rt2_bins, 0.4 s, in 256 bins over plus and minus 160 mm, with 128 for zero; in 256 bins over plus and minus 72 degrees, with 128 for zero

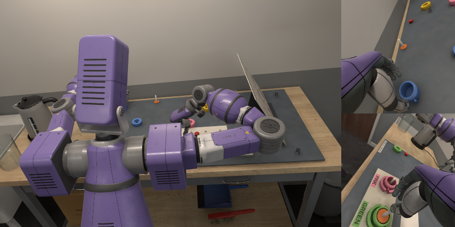R 341 -212 116, 0 0 -100, 18 98 1, 15, tips 15 32 124, 24 62 126, 7 62 125, -10 40 66. L 699 137 77, 0 0 -100, -50 86 0, 53, tips 15 -13 124, 24 -81 125, 6 -81 125, -10 -41 66. Base. Camera -505 -285 855, 80 10 -59, 3 -99 -12

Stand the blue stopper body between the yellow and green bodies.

0 128 127 119 128 128 128 216 128 128 128 128 128 128 128 128 128 128 128 128 128 128 128 128 128 128 113 128 128 128 128 128 128 128 128 128 128 128 128 128 128 128
